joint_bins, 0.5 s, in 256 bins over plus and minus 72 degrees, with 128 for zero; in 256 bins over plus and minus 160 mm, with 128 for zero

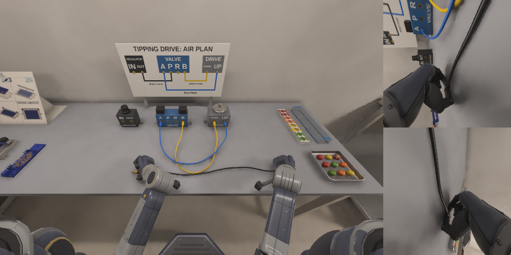R joints 56 -8 -30 114 -20 -53 -42, 402 -436 2, 0 -72 -69, 100 1 -1, 3, tips 17 35 106, 18 60 107, 7 45 63, -10 43 56, -22 42 51. L joints 29 -7 -52 112 -56 -82 2, 399 241 2, -3 72 -70, -100 -2 1, 4, tips 17 -31 107, 19 -56 107, 7 -44 67, -10 -40 59, -21 -40 53. Torso joints 575. Base. Head 0 46. Camera 111 0 588, 70 0 -72, 0 -100 0

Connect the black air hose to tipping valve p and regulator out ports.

125 129 129 149 128 113 117 0 128 127 129 128 129 129 128 128 128 128 128 128 128 128 128 121 147 120 138 130 100 119 0 128 126 128 128 131 128 128 127 126 128 127 126 128 126 126 128 128 128 128 128 128
